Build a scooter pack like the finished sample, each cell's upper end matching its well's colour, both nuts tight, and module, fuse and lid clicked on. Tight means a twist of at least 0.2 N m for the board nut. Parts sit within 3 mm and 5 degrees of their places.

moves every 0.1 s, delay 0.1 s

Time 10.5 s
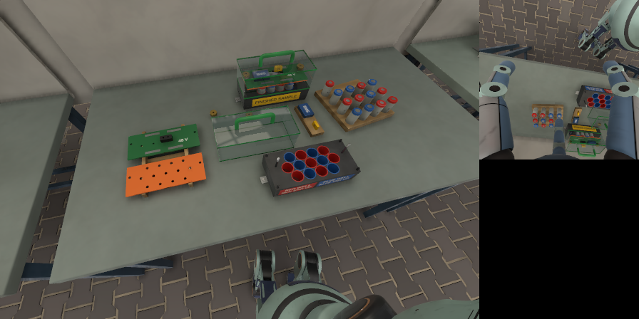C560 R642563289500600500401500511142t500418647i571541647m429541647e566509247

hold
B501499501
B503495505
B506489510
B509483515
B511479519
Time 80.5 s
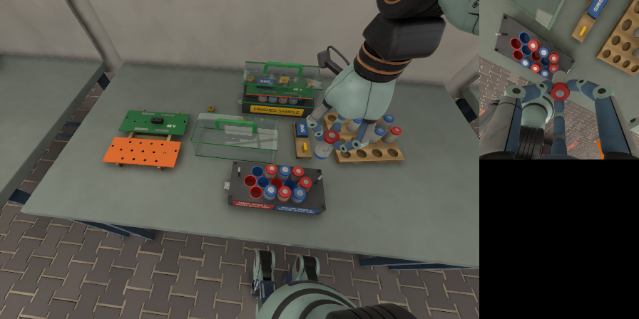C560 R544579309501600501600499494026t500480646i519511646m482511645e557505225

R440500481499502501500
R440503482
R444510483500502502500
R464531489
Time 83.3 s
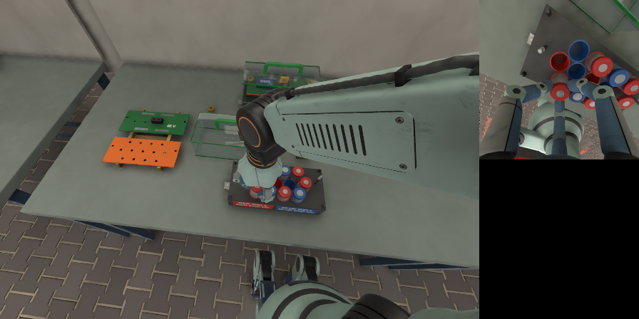C560 R512618299500600500599500490026t500481646i519512646m482512646e555507242

R500505500
R500506500
R500506500
R500505500
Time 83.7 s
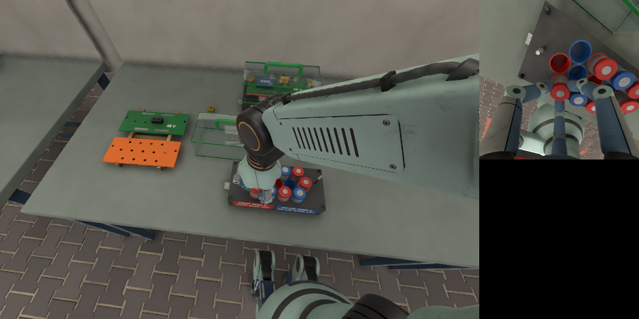C560 R512621299500600500599500490026t500481646i519512646m482512646e554507243

hold
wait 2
Rt500510496i487492494m512494495
R500499500t500503499i496498499m504498499
Rt500499500i501501500m499501500
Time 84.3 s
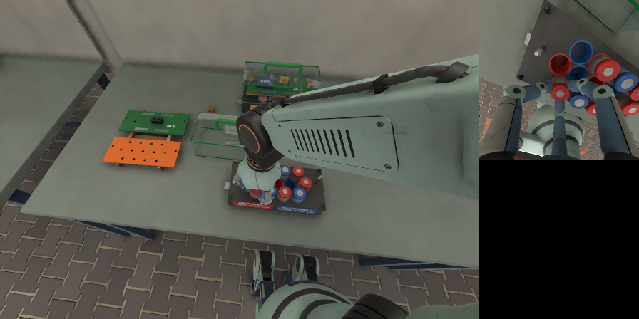C560 R512622299500600500599500490026t500481646i519512646m482512646e554507244

R500498500t500497500i503502500m497502500
R501490500t500494500i504502500m496502500
R504481503t500490500i507503500m493503500
R516481511500499500500t500492500i505501500m495502500
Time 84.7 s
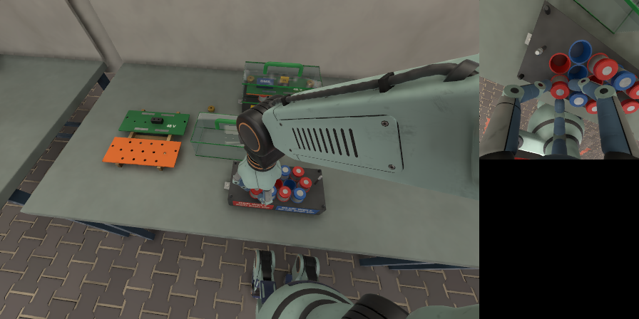C560 R512620299500600500599500490033t500477646i522514646m479513646e555507242

R529487521t500496500
R540494529500498500500
R546499533
R547500534500498499500
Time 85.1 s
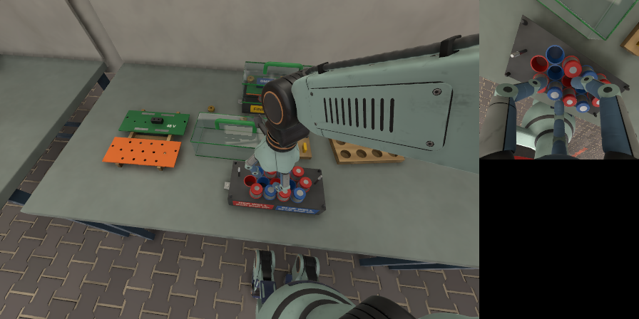C560 R523614307499600500600501492045t500469646i526515646m474515646e556506240

R548500535501497499500
R549501535501497499500
R549501534500498499500
R548500534500498499500
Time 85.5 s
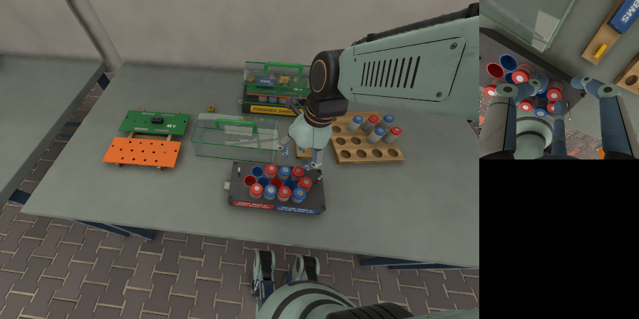C560 R544614322499600500600501495045t500469646i526515646m474515646e555508248

R548500535501498499500
R549501535501498499500
R548501535500497499500
R548501535
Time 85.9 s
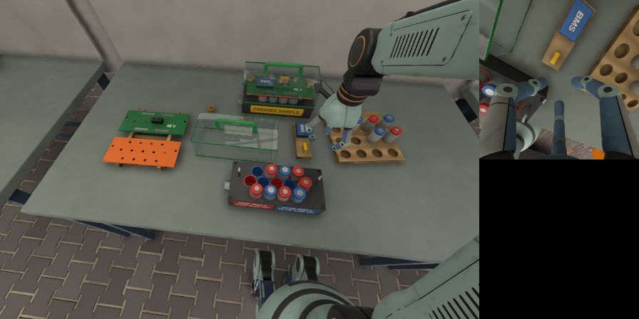C560 R565614337499600500600501498045t500469646i526515646m474515646e558512260

R549501535501498499500
R548501534501497499500
R546501533
R543502531500498500500
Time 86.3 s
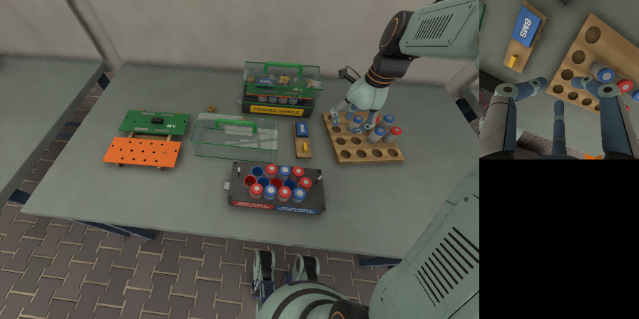C560 R586614353500600500600500502045t500469646i526515646m474515646e565520274

R537504527
R525510518501499499500
R512515509
R504510503
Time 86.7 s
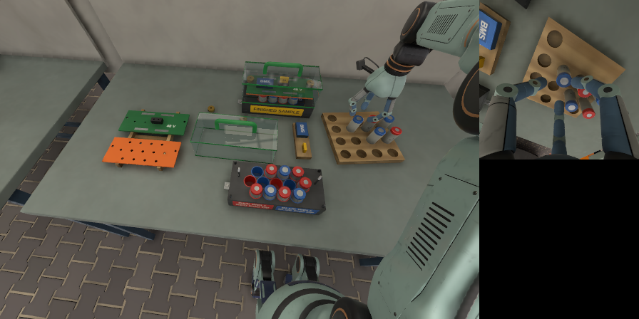C560 R601616364499600500600501504045t500469646i527515646m474515646e572531285

R501504501
hold
hold
R500507500t500504500i496498500m504498500
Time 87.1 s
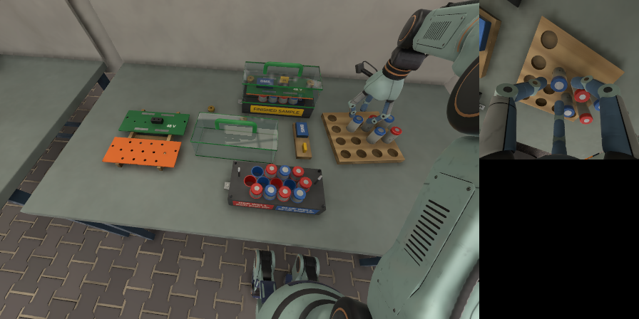C560 R602619365500600500600500504045t500469646i527515646m474515646e573532287

R500514499
R500515500t500504500i496498500m504498500
R500511500t500504500i496498500m504497500
R500506500t500504500i496498500m504497500
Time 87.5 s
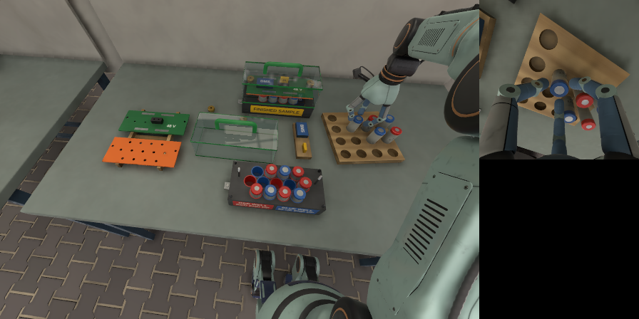C560 R602623365500600500600500504037t500473646i523513646m477514646e574533288

Rt500504500i496498500m504497500
Rt500504500i496498500m504498500
Rt500499500i500499500m501500500
Rt500505498i493496497m507496497
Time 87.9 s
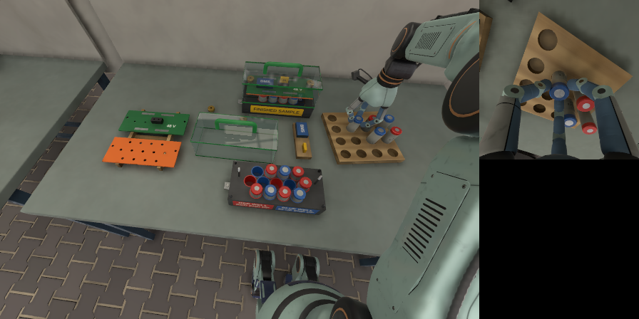C560 R602625365500600500600500504029t500478647i520512647m481511647e574533288

Rt500511495i485492492m514492492
Rt500515493i481489489m519489489
R500498500
R500489500m517490491
R500478500i482490491
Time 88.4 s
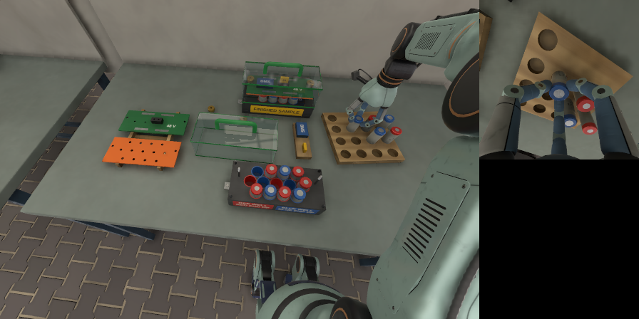C560 R602625365500600500600500504026t500479646i518510646m482510646e574533288

R500465500
R500454500
R500446500
R497444500
